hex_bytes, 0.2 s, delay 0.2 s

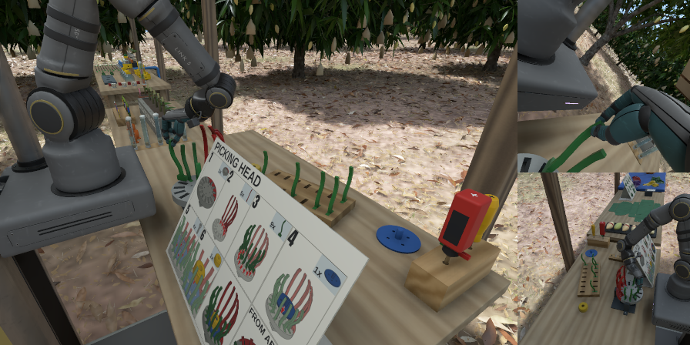R -238 274 713, -29 95 13, -86 -32 40, 0, tips 13 33 104, 13 49 105, 6 37 54. Base. Camera 479, 0 46 89, 100 0 0

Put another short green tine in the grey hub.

7FC7EC826800800800FFF800800800800800800800800800800800800
